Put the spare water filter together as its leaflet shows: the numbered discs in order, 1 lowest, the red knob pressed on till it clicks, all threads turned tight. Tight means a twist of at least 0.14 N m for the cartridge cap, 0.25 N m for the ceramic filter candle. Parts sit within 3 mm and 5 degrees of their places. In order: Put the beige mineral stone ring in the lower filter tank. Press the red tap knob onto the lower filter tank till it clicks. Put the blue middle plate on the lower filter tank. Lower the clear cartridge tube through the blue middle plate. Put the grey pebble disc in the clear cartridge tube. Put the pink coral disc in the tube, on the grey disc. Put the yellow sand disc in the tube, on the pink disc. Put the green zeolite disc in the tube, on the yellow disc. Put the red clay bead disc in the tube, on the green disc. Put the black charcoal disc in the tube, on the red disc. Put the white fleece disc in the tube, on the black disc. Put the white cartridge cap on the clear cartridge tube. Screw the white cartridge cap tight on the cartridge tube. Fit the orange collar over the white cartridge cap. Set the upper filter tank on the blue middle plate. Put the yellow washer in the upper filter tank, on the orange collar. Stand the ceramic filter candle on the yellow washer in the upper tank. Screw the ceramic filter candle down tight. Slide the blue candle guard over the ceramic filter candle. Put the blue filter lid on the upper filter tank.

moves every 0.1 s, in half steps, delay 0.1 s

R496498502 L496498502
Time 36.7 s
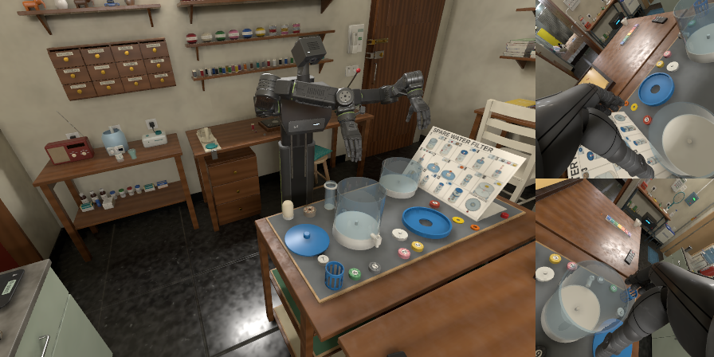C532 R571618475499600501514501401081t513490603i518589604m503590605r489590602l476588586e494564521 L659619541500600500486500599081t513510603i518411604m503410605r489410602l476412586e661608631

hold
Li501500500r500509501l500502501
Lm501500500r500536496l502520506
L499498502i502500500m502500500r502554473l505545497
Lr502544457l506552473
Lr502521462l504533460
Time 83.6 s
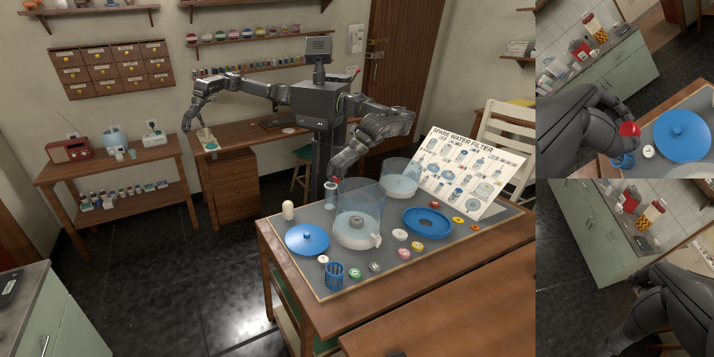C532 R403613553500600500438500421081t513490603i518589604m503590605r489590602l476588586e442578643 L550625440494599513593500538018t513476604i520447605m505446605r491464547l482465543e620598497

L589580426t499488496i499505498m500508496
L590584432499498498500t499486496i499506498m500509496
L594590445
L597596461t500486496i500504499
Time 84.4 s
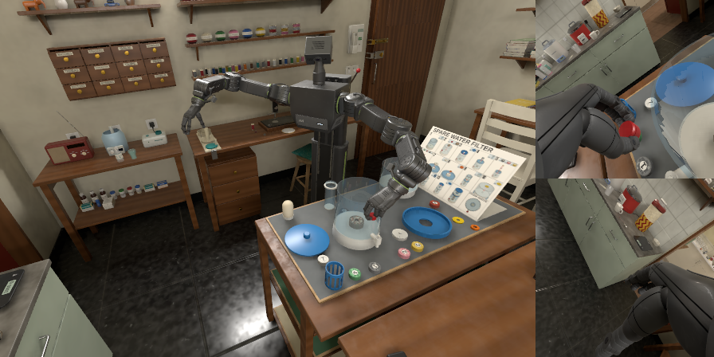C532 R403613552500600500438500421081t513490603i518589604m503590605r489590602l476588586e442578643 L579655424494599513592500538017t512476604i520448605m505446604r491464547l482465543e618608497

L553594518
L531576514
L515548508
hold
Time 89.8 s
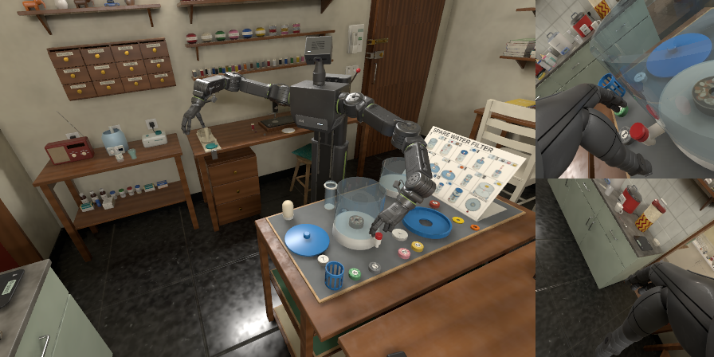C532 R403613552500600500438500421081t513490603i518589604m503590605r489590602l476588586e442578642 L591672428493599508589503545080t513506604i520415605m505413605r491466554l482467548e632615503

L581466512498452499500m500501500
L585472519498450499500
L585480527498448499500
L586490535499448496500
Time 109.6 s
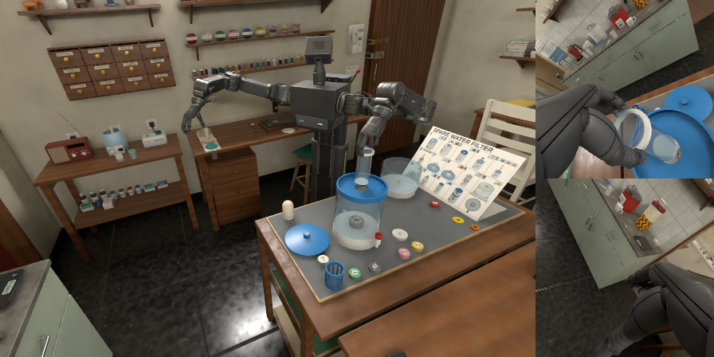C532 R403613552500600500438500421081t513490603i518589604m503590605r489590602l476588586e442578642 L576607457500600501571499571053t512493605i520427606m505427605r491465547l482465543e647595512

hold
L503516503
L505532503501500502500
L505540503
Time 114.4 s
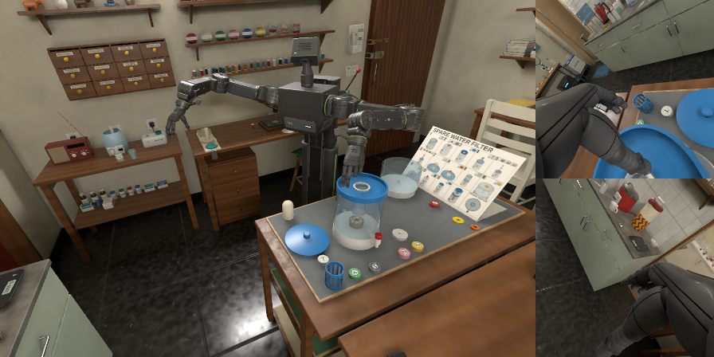C532 R384613544500600500438500421081t513490603i518589604m503590605r489590602l476588586e425578634 L558630448499600501538500592074t512504605i520418606m505417606r492466556l482467550e634600508

B550473501
B554471501
B556470502
B558469502
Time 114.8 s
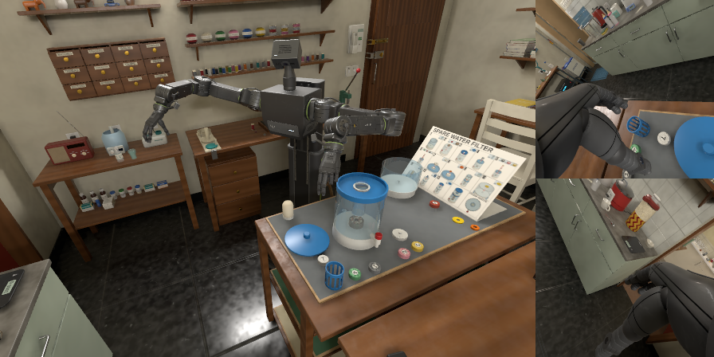C532 R361613533500600500439499421081t513490603i518589604m503590605r489590602l476588586e402578624 L535630438499600501538500593074t512504605i520418606m505417606r492466556l482467550e612600499

B559469501
B559469501
B557469501
B556469501
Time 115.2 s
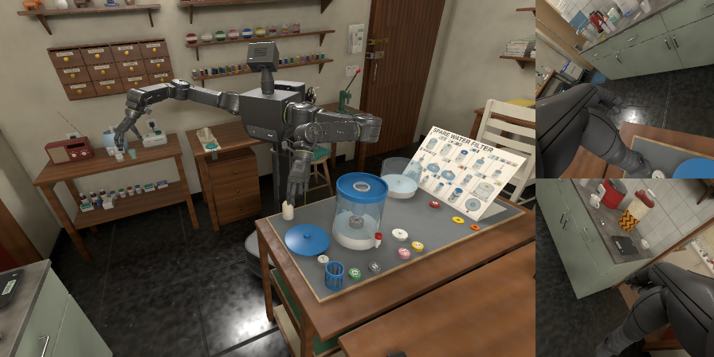C532 R334613520500600500439500421081t513490603i518589604m503590605r489590602l476588586e376578612 L509630426499600501537500593074t512504605i520418606m505417606r492466556l482467550e586600487

B554471501
B551473501
B547475501
B543477501
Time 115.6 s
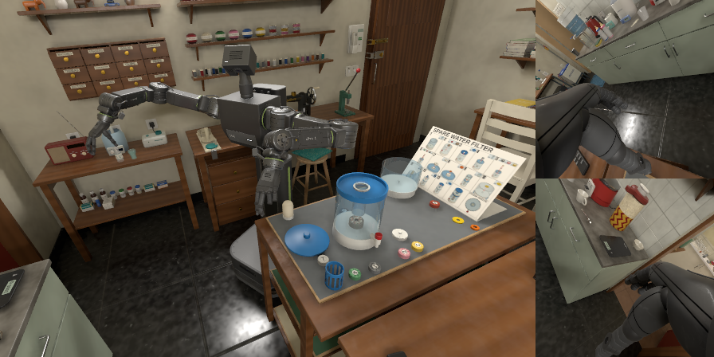C532 R310613509500600500439500421081t513490603i518589604m503590605r489590602l476588586e351578601 L485630415499600501537500593074t512504605i520418606m505417606r492466556l482467550e562600477

B538480501
B532483501
B526486501
B520489501
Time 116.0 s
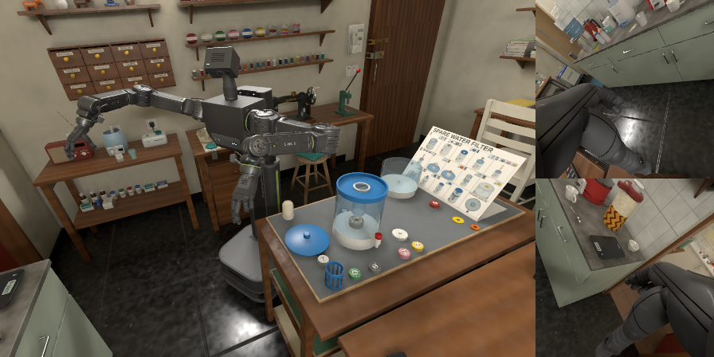C532 R294613501500600500439500420081t513490603i518589604m503590605r489590602l476588586e333578593 L469630408499600501537500593074t512504605i520418606m505417606r492466556l482467550e545600469

B514492500
B507496500
hold
hold
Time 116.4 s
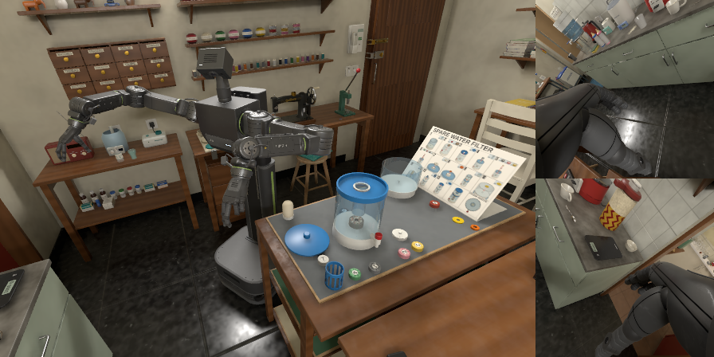C532 R288613499500600500440500420081t513490603i518589604m503590605r489590602l476588586e327578590 L464630406499600501537500593074t512504605i520418606m505417606r492466556l482467550e538600466

hold
hold
hold
hold
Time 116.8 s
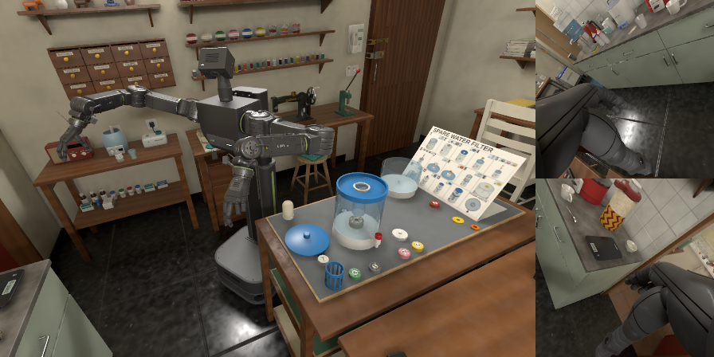C532 R289613499500600500440500420081t513490603i518589604m503590605r489590602l476588586e327578589 L465630406499600501537500593074t512504605i520418606m505417606r492466556l482467550e538600466

hold
hold
E503499
E518495
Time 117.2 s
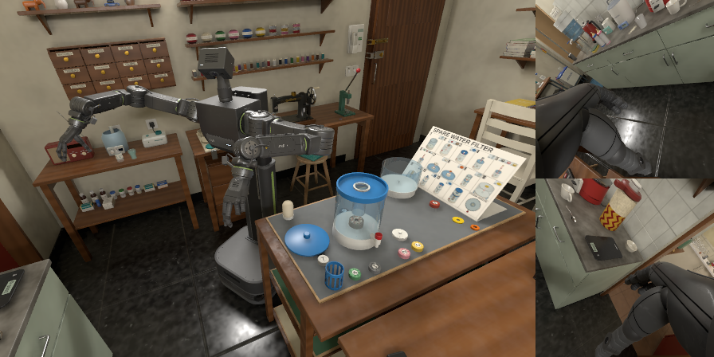C532 R289613499500600500440500420081t513490603i518589604m503590605r489590602l476588586e327578589 L465630406499600501537500593074t512504605i520418606m505417606r492466556l482467550e538600466

E546489
E580480
E611473
E633467
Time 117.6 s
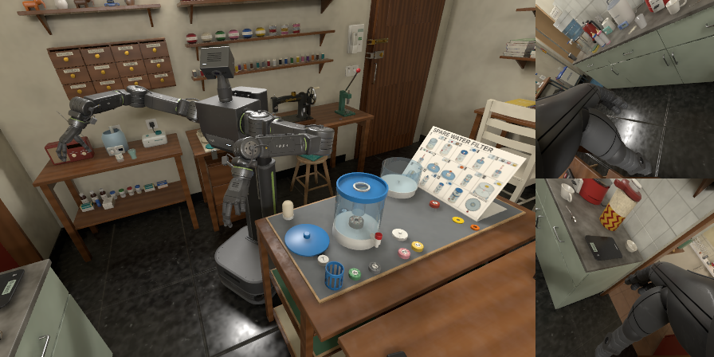C532 R289613499500600500440500420081t513490603i518589604m503590605r489590602l476588586e327578589 L465630406499600501537500593074t512504605i520418606m505417606r492466556l482467550e538600466

E644464
E641465
E626469
E600475
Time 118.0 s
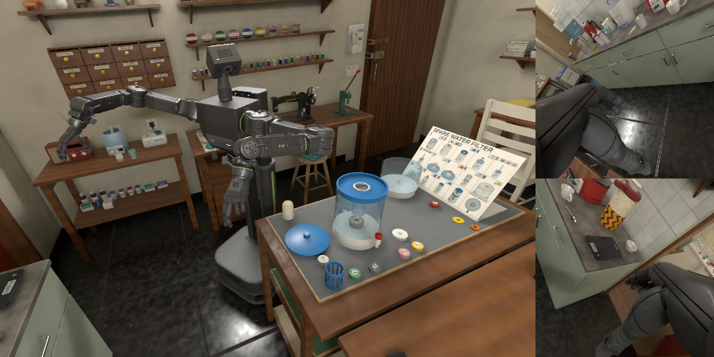C532 R289613499500600500440500420081t513490603i518589604m503590605r489590602l476588586e327578589 L465630406499600501537500593074t512504605i520418606m505417606r492466556l482467550e538600466

E564484
hold
hold
hold
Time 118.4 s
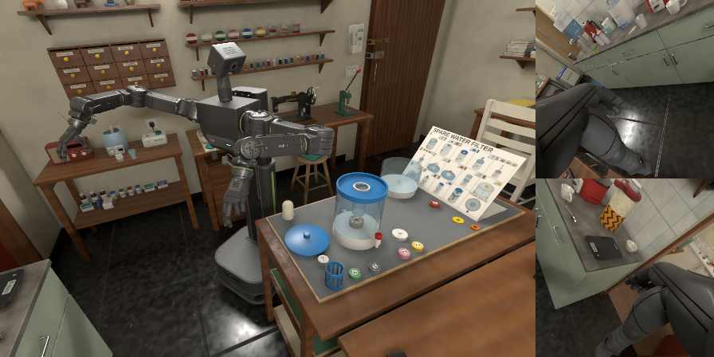C532 R289613499500600500440500420081t513490603i518589604m503590605r489590602l476588586e327578589 L465630406499600501537500593074t512504605i520418606m505417606r492466556l482467550e538600466

hold
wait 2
L512502489500492500500t500499500i500499500
L527506473500484500500t500495500i500503500m500504500
L548514455500472500500
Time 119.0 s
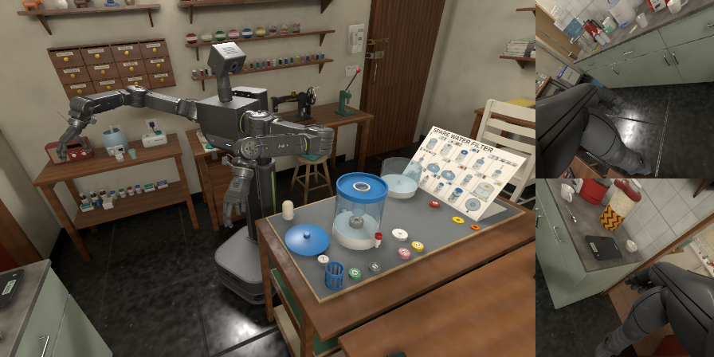C532 R289613499500600500440500420081t513490603i518589604m503590605r489590602l476588586e327578589 L465630405499600501535500594073t512503605i520417606m505417606r492466556l482467550e538600466

L566522439500464500500t500496500m500504500
L579530430500456500500t500496500i500502499m500504500
L588534427499452499500m500504500
L592538429499450499500t500498500i500503500
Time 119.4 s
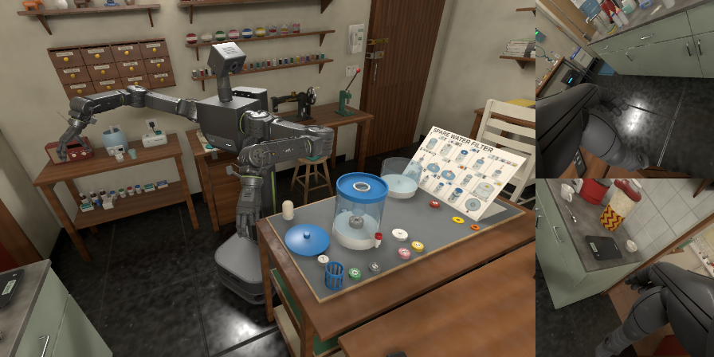C532 R289613499500600500440500420081t513490603i518589604m503590605r489590602l476588586e327578589 L475634395499600501516499599063t512497605i520422606m505423606r492466556l482467550e538600466

L596540431499448499500t500498500i500501500
L599542437499448499500t500491500i500504500m500504499r500500499l500500499
L600544441499448499500t500499500i499500500m500501500r500500499l500501500
L602546447499448499500t500502500i500501500r500501500
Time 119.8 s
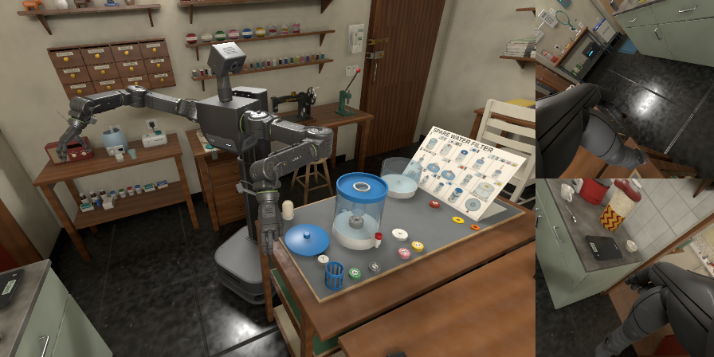C532 R289613499500600500440500420081t513490603i518589604m503590605r489590602l476588586e327578589 L490640384499600501488499599054t512492605i520425605m505426605r492466555l482467549e537601466

L604548451499448499500m500498500r500500501
L605550455499448499500
L604552461499450499500
L607554470499450499500
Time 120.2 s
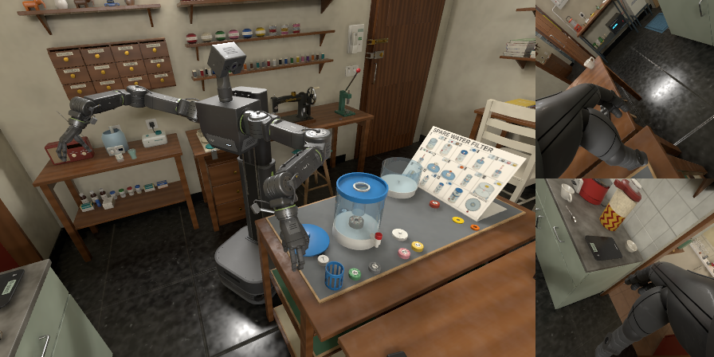C532 R289613499500600500440500420081t513490603i518589604m503590605r489590602l476588586e327578589 L507648376498600501461499592058t512496605i520425605m505425605r492466556l482468550e536602464

L608554477499448499500
L609556484499448499500
L608556492499448499500
L608558501499448499500
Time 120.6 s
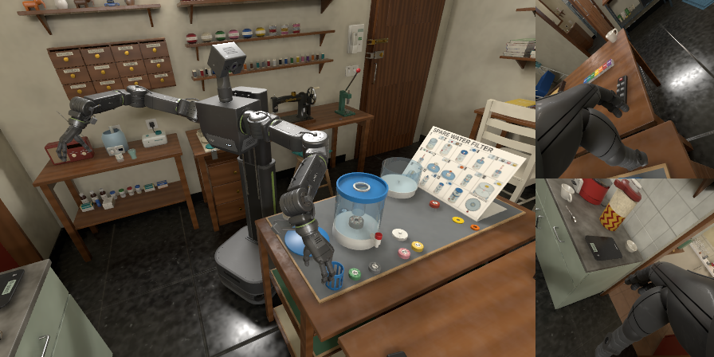C532 R289613499500600500440500420081t513490603i518589604m503590605r489590602l476588586e327578589 L524658371498600500437499578058t512496605i520425605m505425605r492466556l482468550e534604462

L607558509499448499500
L605558519500450497500
L603558529500450497500e486512491
L600556537500450497500
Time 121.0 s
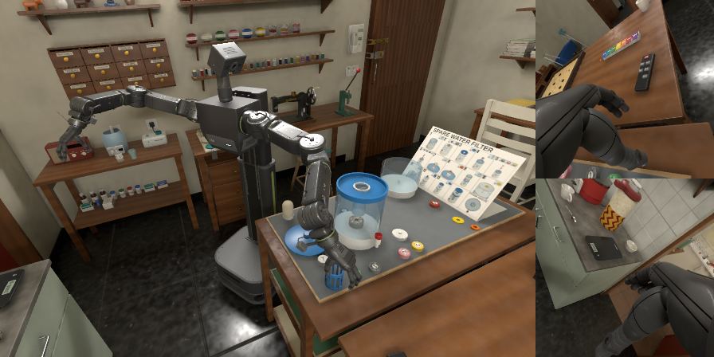C532 R289613498500600500440500420081t513490603i518589604m503590605r489590602l476588586e327578589 L541667373499600500418499557058t512496605i520425605m505425605r492466556l482468550e532606461

L596554546499448499500
R500500503 L594552555499448499500
L590550562499448499500
L586548570501450499500
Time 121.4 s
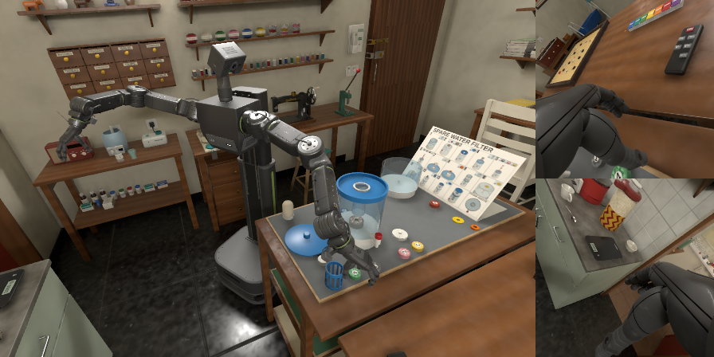C532 R289613498500600500440500420081t513490603i518589604m503590605r489590602l476588586e327577589 L556677379499600500405499532058t512496605i520425605m505425605r492466556l482468550e531608460

L582546577501450499500
L576544585501450499500
L570540591500450500500
L564536593500450500500
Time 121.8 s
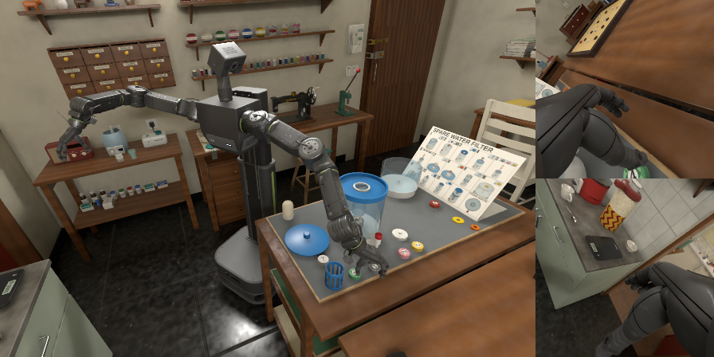C532 R289613498500600500440500420081t513490603i518589604m503590605r489590602l476588586e327577589 L569685392500600500400500504058t512496605i520425605m505425605r492466556l482468550e532611462

L555532593500452500500
L545524581501460499500
L532518563501470499500
L517510541501480499500
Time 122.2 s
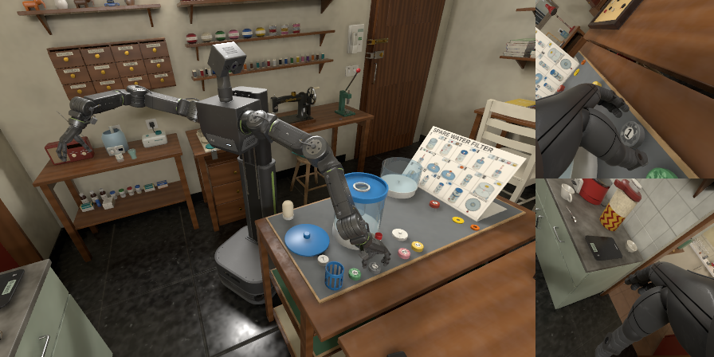C532 R289613498500600500440500420081t513490603i518589604m503590605r489590602l476588586e327577589 L578690405500600499402500479058t512496605i520425605m505425605r492466556l482468550e536610465

hold
hold
hold
hold
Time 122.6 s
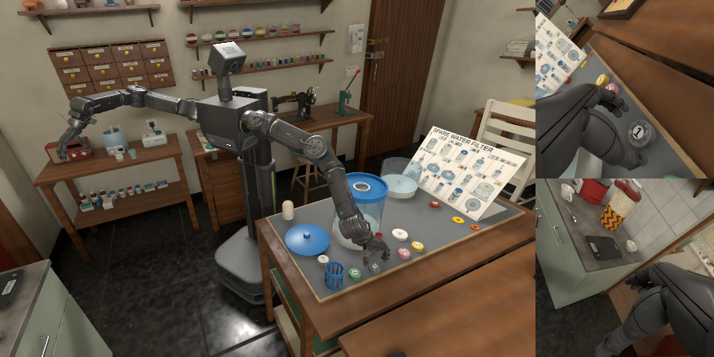C532 R289613498500600500440500420081t513490603i518589604m503590605r489590602l476588586e327577589 L579691409500600500404500473058t512496605i520425605m505425605r492466556l482468550e537610466

L507508505t500499500i500502500m500503500
L514518507t500498500i500501500m500501500r500500499
L514528507t501492500i500504500m500504500r500500498l501499499
L508534506t500497500i500502500m500502500r500500499l501500500
L504532504t500495500i500503500m500504500
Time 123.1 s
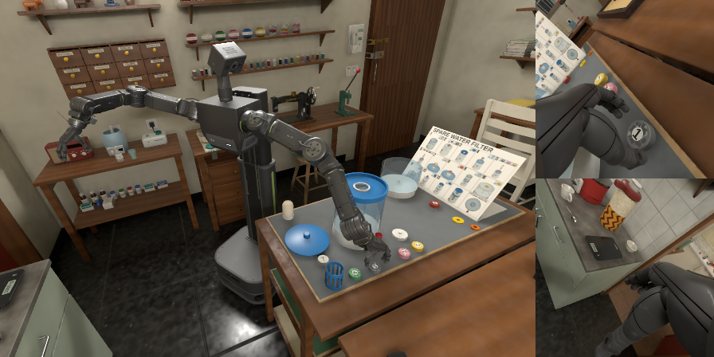C532 R289613498500600500440500420081t513490603i518589604m503590605r489590602l476588586e327577589 L581694409500600500404500473054t513493605i520427605m505427605r492466555l482467550e536612465

L501526504t500502500i500501500m500501500r500500501l500500501
L500516503499500501500
hold
hold
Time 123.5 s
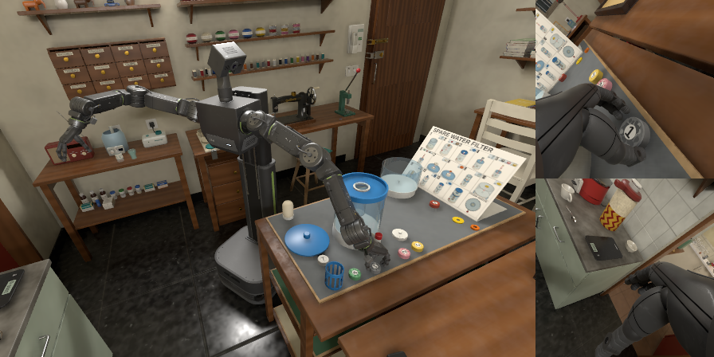C532 R289613498500600500440500420081t513490603i518589604m503590605r489590602l476588586e327577589 L581698409500600500404500473050t513492605i520429605m505429605r492466555l482467550e534616464

hold
hold
Lt500496500i500505500m500505500
L500500503
Li500505500m500505500
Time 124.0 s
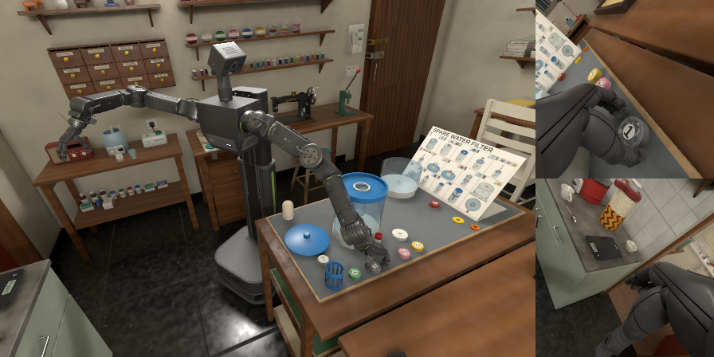C532 R289613498500600500440500420081t513490603i518589604m503590605r489590602l476588586e327577589 L581699409500600500404500473047t513491605i520431605m505431605r492466556l482467550e534616464

Lt500496500i500505500m500505500
Lt500496500i500505500m500505500
Lt500496500i500505500m500505500
Lt500501500i500506500m501500500
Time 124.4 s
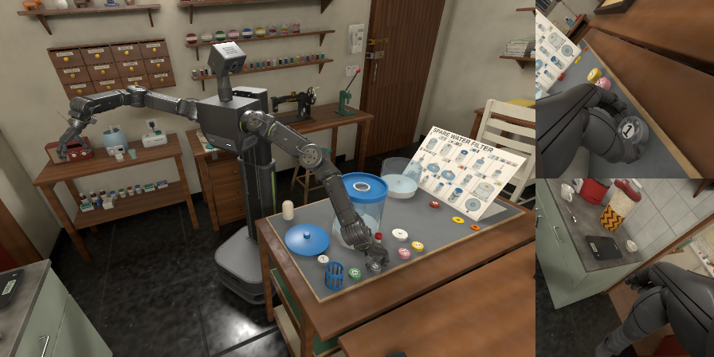C532 R289613498500600500440500420081t513490603i518589604m503590605r489590602l476588586e327577589 L581699409500600500404500473038t513488605i520437606m505437605r492466556l482467550e534616464

Lt500497500i500501500m500501500
Lt500491499i500503499m500503499r500500499l500500499
Lt501485498i499504499m500506499r500500497l500500498
Lt501489498i499504499m500505499l501500498
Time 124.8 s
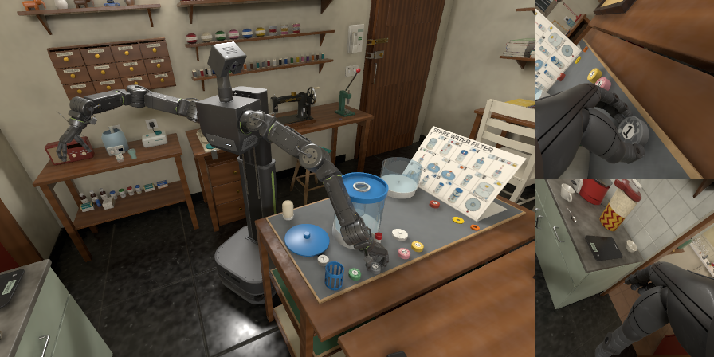C532 R289613498500600500440500420081t513490603i518589604m503590605r489590602l476588586e327577589 L581699409500600500404500473037t513487605i520439605m505437605r492466555l482467550e534616464

Lt501489498i499506499m500506498l501500498
Lr500500498l501500498
L499496501r500500498
L499482499500502500500
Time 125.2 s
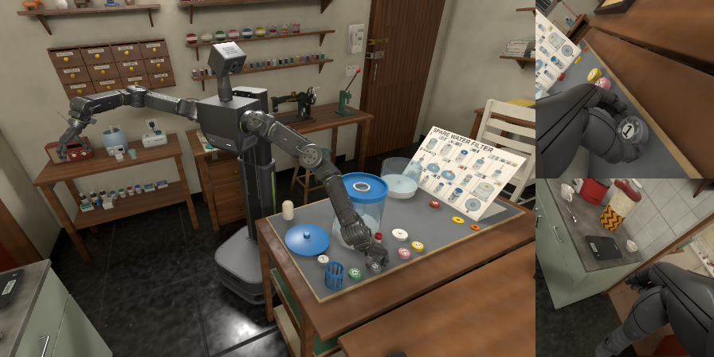C532 R289613498500600500440500420081t513490603i518589604m503590605r489590602l476588586e327577589 L581699409500600500404500473036t513487605i520439605m505438605r492466552l483467547e534616464

L496466493500506500500r500500498l500500498
L487454477500516500500
L476448457500526500500
L464442438500538500500m500505499r500500498l500499498
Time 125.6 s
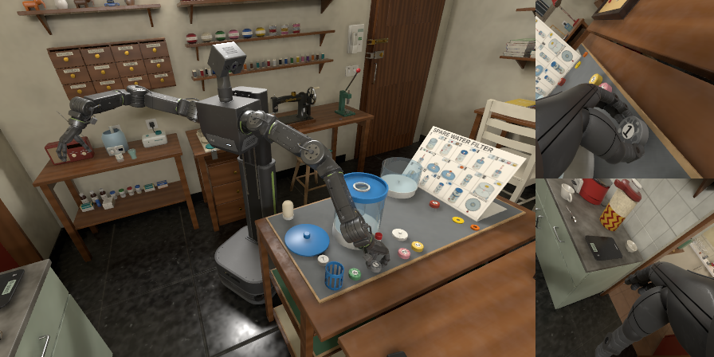C532 R289613498500600500440500420081t513490603i518589604m503590605r489590602l476588586e327577589 L580694407500600500402500478036t513487605i520439605m505438605r492466550l482467545e535614465

L455440425500546500500
L448438418500550500500t500488498m500506499r500499498
L443438417500552500500t501486498i499507499m500507498l500499499
L437438417497552500500t501485498m500508498
